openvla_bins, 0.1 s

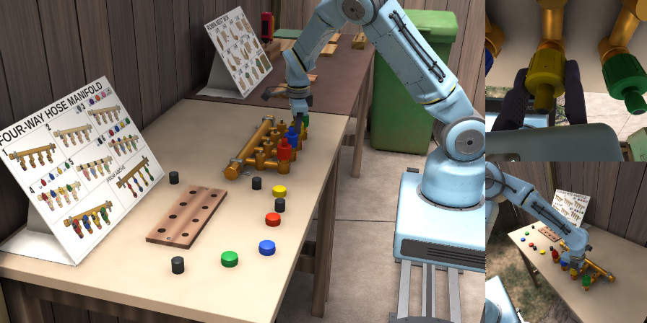R 159 -110 1585, 1 90 44, -2 -44 90, 37. Camera 662, 0 -90 -44

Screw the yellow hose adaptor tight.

131 129 127 128 163 146 95
